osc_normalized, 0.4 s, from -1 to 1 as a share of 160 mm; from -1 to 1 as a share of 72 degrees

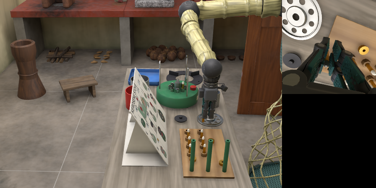R 608 94 96, 1 0 -100, 18 98 0, 11. Camera 1158 1412 943, -16 -87 -47, -98 19 -2

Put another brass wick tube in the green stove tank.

[-0.250, -0.477, 0.175, 0.000, 0.004, -0.015, 1.00]
